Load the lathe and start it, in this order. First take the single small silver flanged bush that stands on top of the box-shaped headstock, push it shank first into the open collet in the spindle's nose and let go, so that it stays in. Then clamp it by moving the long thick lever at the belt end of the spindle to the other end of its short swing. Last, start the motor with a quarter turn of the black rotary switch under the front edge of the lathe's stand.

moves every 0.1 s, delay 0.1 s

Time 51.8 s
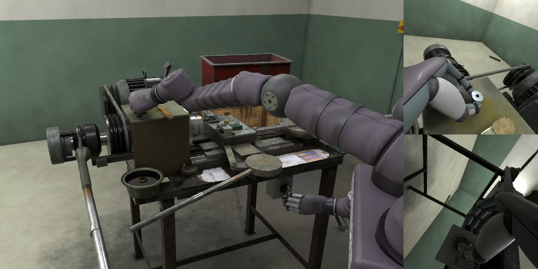C522 R591688547462520590408499461040t515515639i521569641m504569640r488570636l473573621e694604529 L448593547485560578598500519000t515470639i515448640m507465572r491467563l478467556e547553440

hold
Lt500490497m500499496r500499497l500499497
hold
Lr500499498l499499498
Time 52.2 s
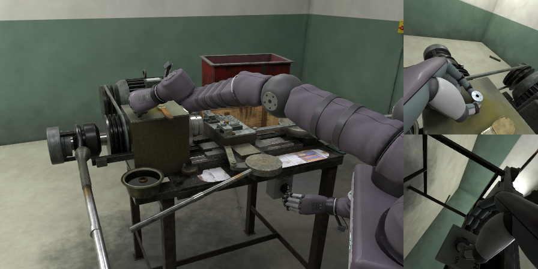C522 R591688547462520590408499461040t515515639i521569641m504569640r488570636l473573621e694604529 L448593547485560578598500519000t515469639i515448640m507464567r491465559l478466553e547553440

Lm500499499r500498498l499499499
hold
L501498499
L501493498
L501485496
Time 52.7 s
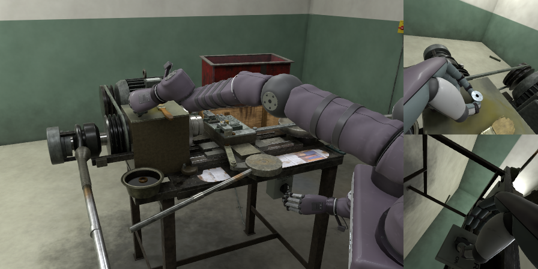C522 R591688547462520590408499461040t515515639i521569641m504569640r488570636l473573621e694604529 L448592547485560578598500519000t515469639i515448640m507463566r491463557l477465552e547553440

L503476492
L504471489
L504476490
hold
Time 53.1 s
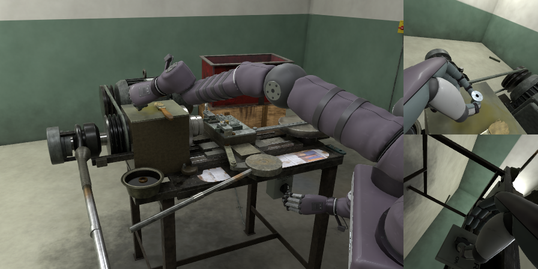C522 R591688547462520590408499461040t515515639i521569641m504569640r488570636l473573621e694604529 L449584545484560579598501519000t515469639i515448640m507463566r491463557l477465552e548544439

hold
hold
hold
L505499500497503502500e499497498
L510497501494506505500
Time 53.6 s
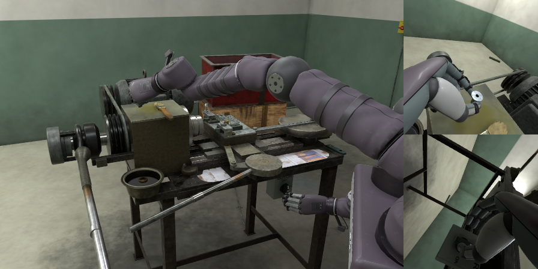C522 R591688547462520590408499461040t515515639i521569641m504569640r488570636l473573621e694604529 L449583545485560578598501519000t515469639i515448640m507463566r491463557l477465552e549543438

L516496503491510509500
L521495504488512512500
L524495505486513513500
L525495506485514514500
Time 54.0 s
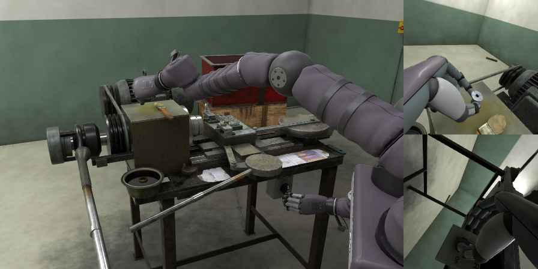C522 R591688547462520590408500461040t515515639i521569641m504569640r488570636l473573621e694604529 L454582546486567573599511508000t515469639i515448640m507463566r491463557l477465552e552538438

L525494506485514514500
L525495505485515514500
L526495506485515514500
L526496506486515513500
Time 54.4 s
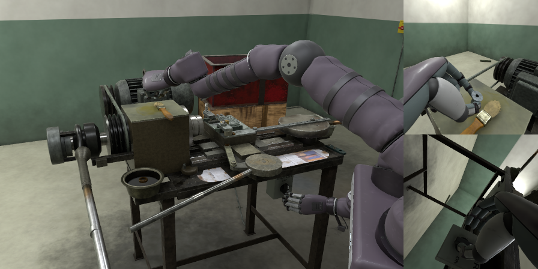C522 R591688547462520590408499461040t515515639i521569641m504569640r488570636l473573621e694604529 L462581548486576563596526489000t515469639i515448640m507463566r491463557l477465552e557533439

L526496506486514513500
L526497507485514514500
L526497507485514514500
L527498509485515514500
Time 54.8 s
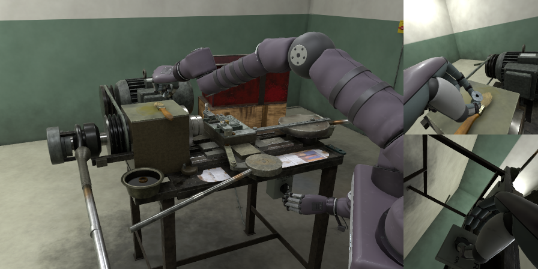C522 R591688547462520590408499461040t515515639i521569641m504569640r488570636l473573621e694604529 L470580550483584552588537469000t515469639i515448640m507463566r491463557l477465552e561529440

L528499509485515514500
L528500510485515514500
L529501511486514514500
L528502512486514514500
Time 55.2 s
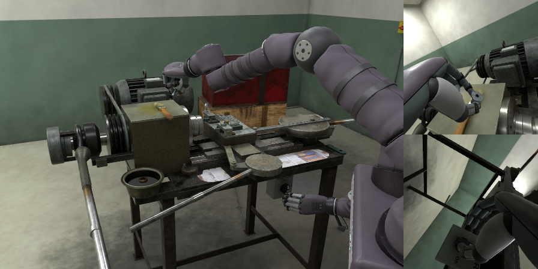C522 R592688547462520590408499461040t515515639i521569641m504569640r488570636l473573621e694604529 L479580553477588540575543449000t515469639i515448640m507463566r491463557l477465552e563527440

L529504513485514514500
L529505514485515514500
L529506516485515513500
L529508517485514513500
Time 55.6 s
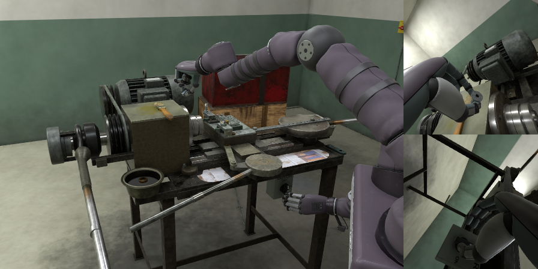C522 R592688547462520590408499461040t515515639i521569641m504569640r488570636l473573621e694604529 L488582557468590530558543431000t515469639i515448640m507463566r491463557l477465552e565527441

L530510519485514514500
L530512520485514514500
L531515521485515514500
L530518521486515514500
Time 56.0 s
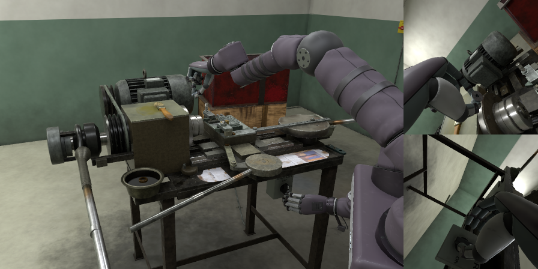C522 R592688547462520590408499461040t515515639i521569641m504569640r488570636l473573621e694604529 L497584564459589520540538416000t515469639i515448640m507463566r491463557l477465552e566532445

L528525520486515514500
L527532519486514514500
L521545517487512512500
L514556513489510510500
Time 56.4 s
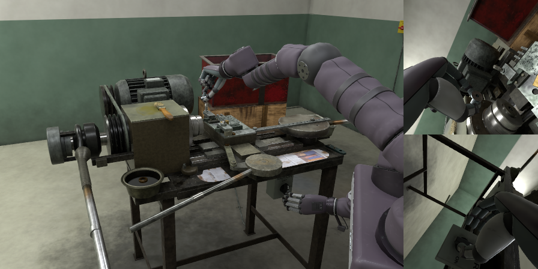C522 R592688547462520590408499461040t515515639i521569641m504569640r488570636l473573621e694604529 L505593570448584513521528406000t515469639i515448640m507463566r491463557l477465552e569541450

L507558508492508507500
L502552503495505505500
L499539501498503503500
L497530498499502502500
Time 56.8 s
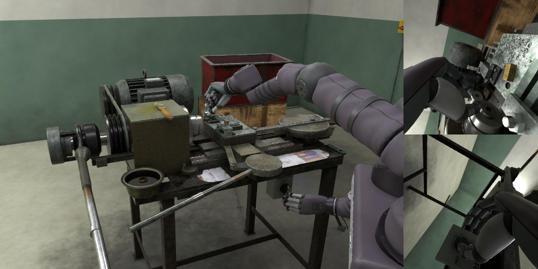C522 R592688547462520590408499461040t515515639i521569641m504569640r488570636l473573621e694604529 L508610573442581510511520403000t515469639i515448640m507463566r491463557l477465552e570552455

L496521497
L496515496
L497509496
L498505496
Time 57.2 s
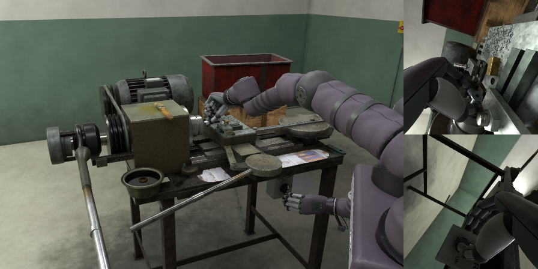C522 R592688547462520590408499461040t515515639i521569641m504569640r488570636l473573621e694604529 L506617573442581510509519402000t515469639i515448640m507463566r491463557l477465552e570554455

L498502497
hold
hold
hold
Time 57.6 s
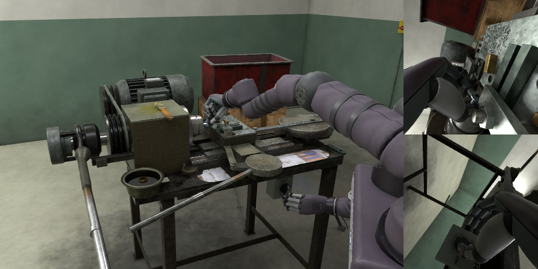C522 R592688547462520590408499461040t515515639i521569641m504569640r488570636l473573621e694604529 L506618573442580511509519402000t515469639i515448640m507463566r491463557l477465552e570555455

hold
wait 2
L501500497e498500500
hold
hold
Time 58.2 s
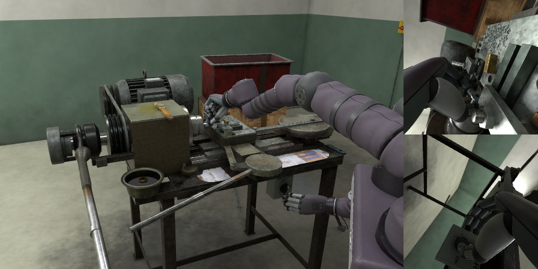C522 R592688547462520590408499461040t515515639i521569641m504569640r488570636l473573621e694604529 L506618572442581510509519402000t515469639i515448640m507463566r491463557l477465552e569554455

hold
hold
L498498497500500499500
L496497497500501498500
hold
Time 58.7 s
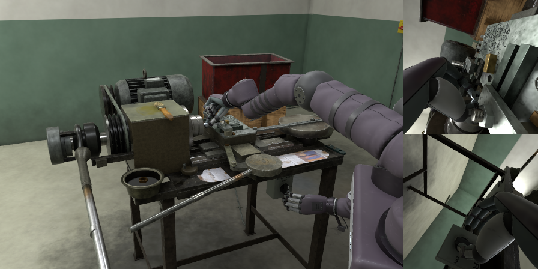C522 R592688547462520590408499461040t515515639i521569641m504569640r488570636l473573621e694604529 L506618572442581510509519402000t515469639i515448640m507463566r491463557l477465552e569554455

L497499497500500498500
L498500497
hold
hold
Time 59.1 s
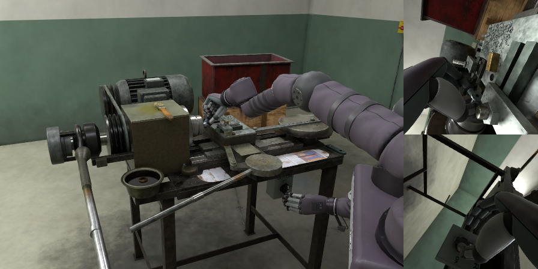C522 R592688547462520590408499461040t515515639i521569641m504569640r488570636l473573621e694604529 L505617572444582511509519402000t515469639i515448640m507463566r491463557l477465552e568554454

hold
hold
L499500497500500501500
hold
L499500496
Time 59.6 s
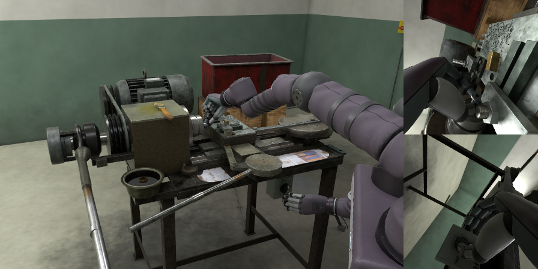C522 R592688547462520590408499461040t515515639i521569641m504569640r488570636l473573621e694604529 L505617572443582510509519402000t515469639i515448640m507463566r491463557l477465552e568554454

L500500496
L500500496
L499500496
hold
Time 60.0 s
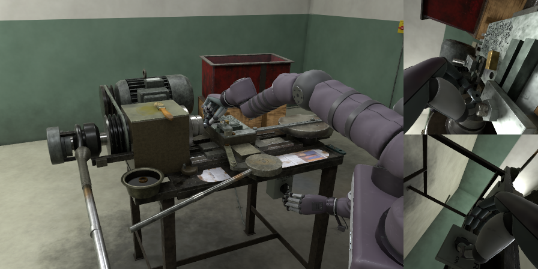C522 R592688547462520590408499461040t515515639i521569641m504569640r488570636l473573621e694604529 L505617571443581510509519402000t515469639i515448640m507463566r491463557l477465552e568553454

L498500497501498500500
L498500498501496500500
L497500498502493500500
L497500499502491501500
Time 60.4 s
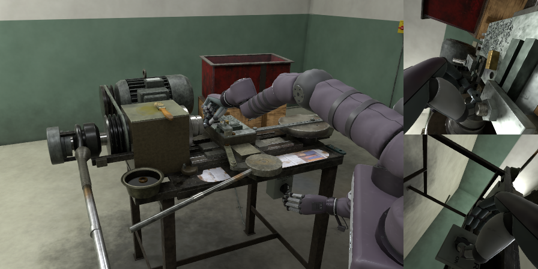C522 R592688547462520590408499462040t515515639i521569641m504569640r488570636l473573621e694604529 L505617571443581510511520403000t515469639i515447640m507463566r491463557l477465552e569554454

L496500499502490501500
L496499499502491501500
L496499498502493501500
L497499498501495500500
